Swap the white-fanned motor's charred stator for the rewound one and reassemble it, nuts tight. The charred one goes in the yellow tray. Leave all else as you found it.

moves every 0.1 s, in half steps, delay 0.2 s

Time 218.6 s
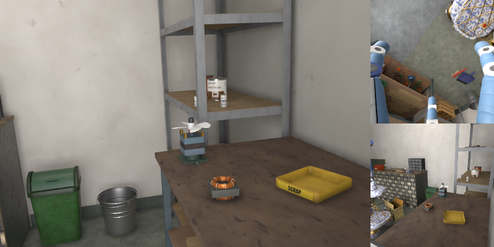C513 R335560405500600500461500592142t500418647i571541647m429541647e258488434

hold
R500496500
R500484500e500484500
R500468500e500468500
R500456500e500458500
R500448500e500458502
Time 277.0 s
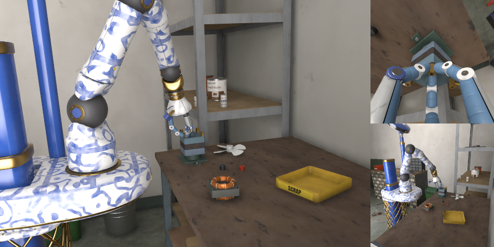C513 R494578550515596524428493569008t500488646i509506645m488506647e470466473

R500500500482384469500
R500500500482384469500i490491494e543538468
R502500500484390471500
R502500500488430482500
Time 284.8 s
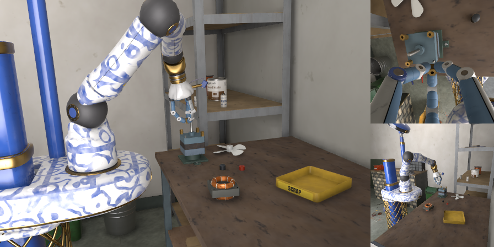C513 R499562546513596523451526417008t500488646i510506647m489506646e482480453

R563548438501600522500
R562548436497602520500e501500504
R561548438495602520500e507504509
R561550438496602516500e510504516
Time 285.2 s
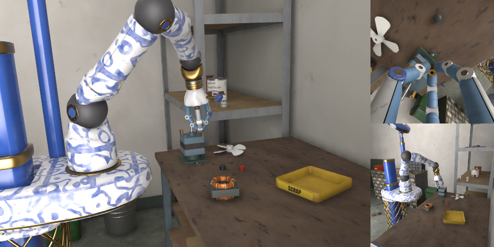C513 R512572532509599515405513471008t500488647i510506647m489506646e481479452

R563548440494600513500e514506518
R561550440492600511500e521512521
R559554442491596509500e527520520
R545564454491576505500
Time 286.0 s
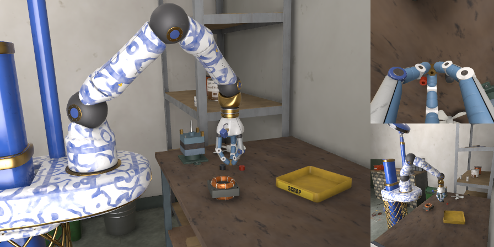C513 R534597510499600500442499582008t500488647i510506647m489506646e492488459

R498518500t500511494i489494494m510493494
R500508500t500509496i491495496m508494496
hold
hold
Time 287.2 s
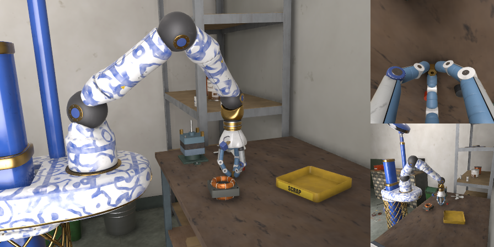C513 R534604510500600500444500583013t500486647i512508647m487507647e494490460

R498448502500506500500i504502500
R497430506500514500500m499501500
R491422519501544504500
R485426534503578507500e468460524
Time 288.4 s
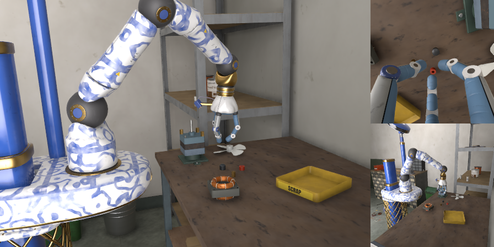C513 R526575527490599505571503570024t500480647i517510647m483510646e479473475

R480470544490604515500
R480470544490606517500
R479472546488606516500e488494529
R480472544487604518500
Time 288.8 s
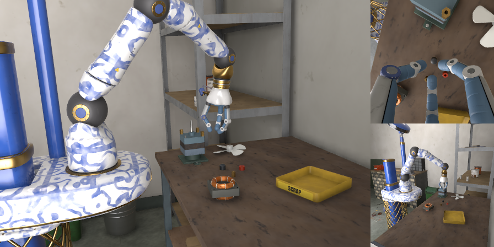C513 R521569536485598509599515500024t500480647i517510647m483510646e475470484

R480472544485604520500
R478472543483604520500
R478480543481602519500
R480494542483596520500
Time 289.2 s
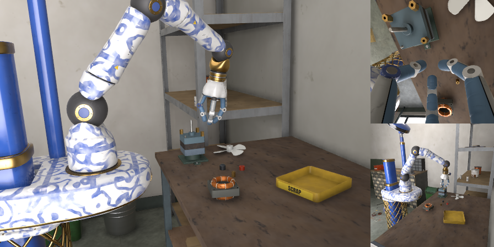C513 R517563546479597512568523431024t500480647i517510647m483510646e473469490

R486526528488568514500
R494556513493534507500
R497558504497512504500
R500544502
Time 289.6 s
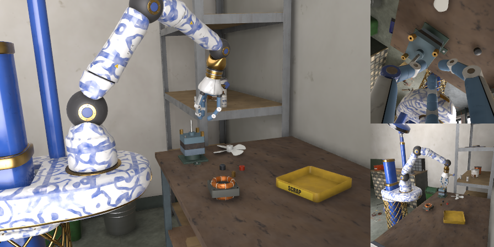C513 R513565553475596515516519403024t500480647i517510647m483510646e474471495

R500524500
hold
hold
hold
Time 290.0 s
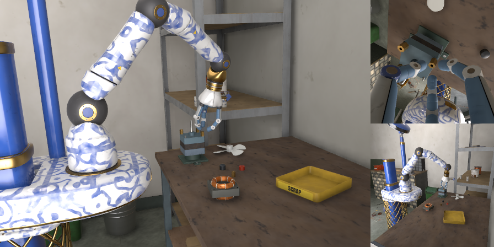C513 R513574554474596515513519403024t500480647i517510647m483510646e476473497

hold
R498506500502498498500
R496512501502494498500
R496516501502492498500
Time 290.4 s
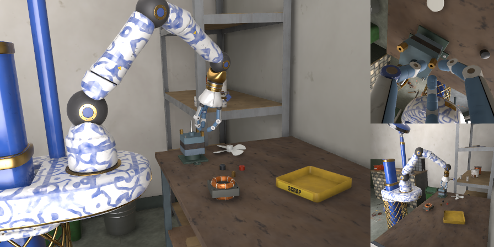C513 R513574553475596515513519403024t500480647i517510647m483510646e476473496

R496518501502490498500
R496518501502492498500
R496514501502494500500
R498508502500496500500
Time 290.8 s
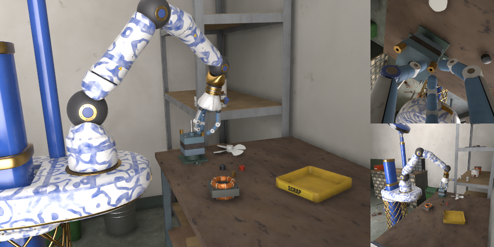C513 R512578554475596515519520404024t500480647i517510647m483510646e477474497

hold
hold
hold
R500500500502498500500t500505500i495497500m504498500
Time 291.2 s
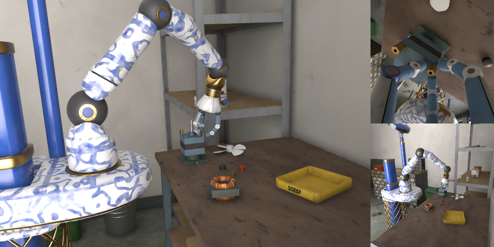C513 R512579554475596515521520404024t500480647i517510647m483510646e478474497

hold
R500500500500498500500t500505500
Rt500505500i495497500m504498500
Rt500505500i495497500m504498500
R500500500502492498500t500503500i495497500m504498500
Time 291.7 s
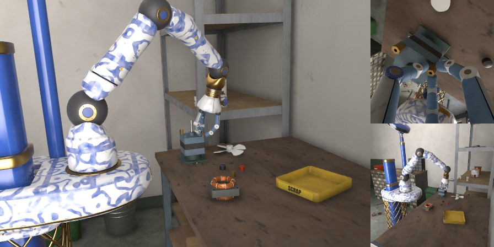C513 R512579554475596515523521405014t500485647i513507647m486508646e478474497

R500500500513452492500t500503498i496498498m503498498e511504481
R498500500524410485500t500509495i489493493m511494494
R500500498529388484500t500515491i482489487m518490488
R500498500529384482500t500517490i480488485m519490487
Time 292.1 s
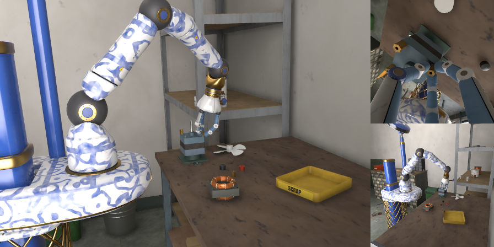C513 R512579554475596515545525414010t500487647i511507648m488507647e480475494

R500498500531384482500i481488486m518490488e525514469
R500498500531384482500
R500498500531384484500
R500498500531382484500
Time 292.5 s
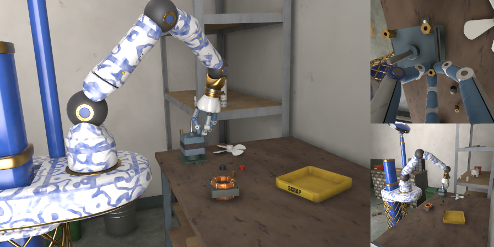C513 R511579554475596515595527483007t500488646i509506646m490505645e484478488

R500498500531382484500e527526466
R500498500531384482500
R500498498531384482500
R500498498531384484500i481487486m517491490e529532466
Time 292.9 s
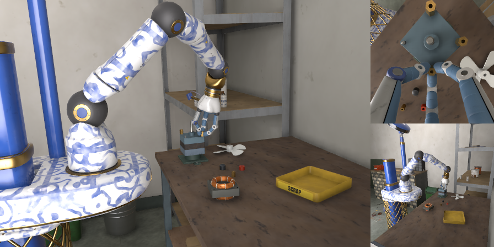C513 R511579554475596515575510565007t500488646i510506646m490505645e490483482

R500498500531384484500
R500498500531384484500
R500498500531384482500e529542470
R500500500531382484500
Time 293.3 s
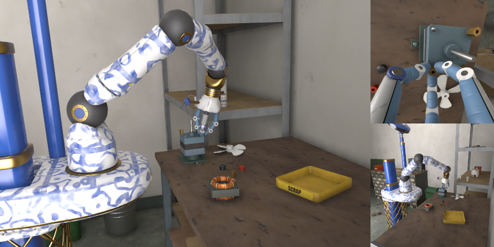C513 R511578554475596515500485599007t500489645i510506647m490506645e495489475

R500500500531382484500t500514493i481485485m518490488
R500500500531384484500
R500500500531384482500
R500500500531384482500m520490487e523550479
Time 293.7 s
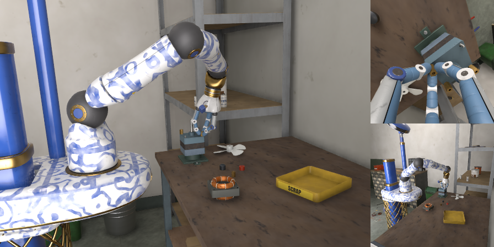C513 R511578554475596515424471559007t500490645i509507647m489506646e501499470

R500500500531382484500
R500500500528390486500
R500500500520430491500
Ri483485487m522491486
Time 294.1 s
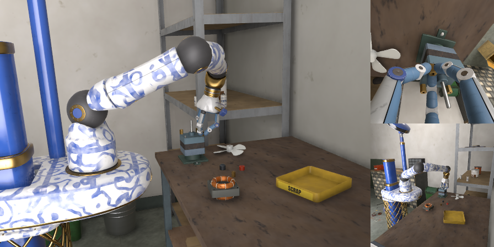C513 R511578554475596515405479476007t500489645i509507646m488506647e505508467

R498498500502496500500
R498498500500500500500
Rt500510495i487489491m517493490
R500500500500502500500t500504498i496496497m506498497
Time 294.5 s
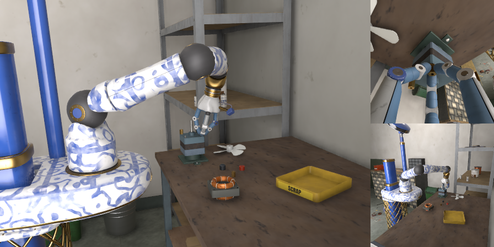C513 R511578554475596515412484455007t500489646i508506646m488506647e505509466

Rt500499500i500501500m499500500
R500500500500502502500i501501500m499501500
R500500500498510502500t500498500i501501500m499501500
R498500500489546506500t500498500i502501500m498501500e495486503
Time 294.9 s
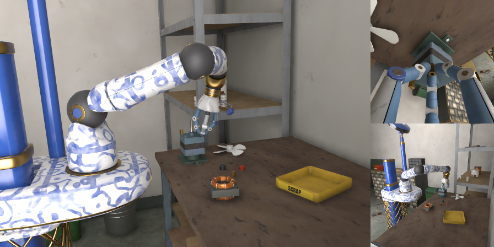C513 R511578554475596515411484456010t500488646i509507646m486506647e505509466

R498500500478588513500t500496500i503502500m496502500
R500498500471610516500t500496499i503502499m497502499
R500498500471614518500e482456516
R498498502471614518500t500499500i503501500
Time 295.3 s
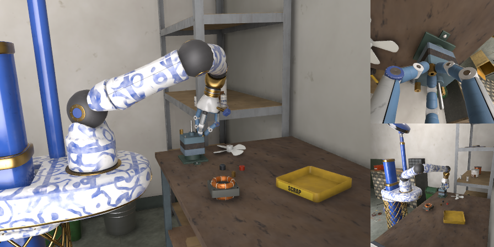C513 R511578554475596515403475499016t500484646i512509646m484508647e503503468

R500500502471612516500t500499501i503500501
R500500500471612516500m501500500e477460521
R500498500471614518500t500499501
R500498500471614518500
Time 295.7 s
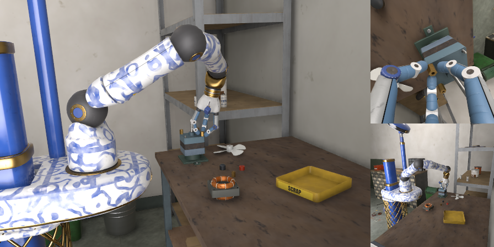C513 R511578554475596515439473575021t500482646i515510646m483509646e498494472

R500498500469614516500
R500500500469612516500e476468527
R500500500471612518500m500501500
R502500500471614518500i501500500
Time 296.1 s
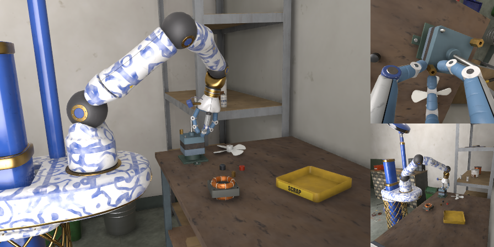C513 R511578554475596515519490598021t500481647i516510646m484509646e493486478

R500498500471614516500
R500498500471612516500
R500500498471612518500
R502500500469614518500e480484527
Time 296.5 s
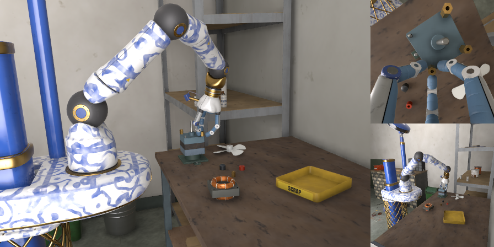C513 R511578554475596515585514551022t500481647i516510646m484510646e487480485

R500500500469614516500
R500498500469614516500
R500500498471612516500
R500500498471612518500
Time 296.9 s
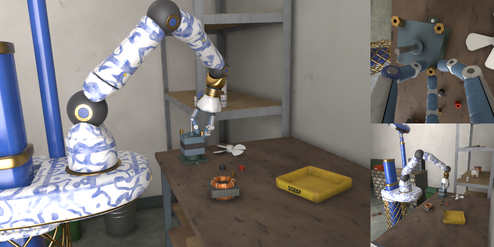C513 R512579554475596515590529468022t500481647i516510646m484510646e482477491

R498500500471614518500
R500498500469614516500e483492522
R500500500471606516500
R500500498482566510500
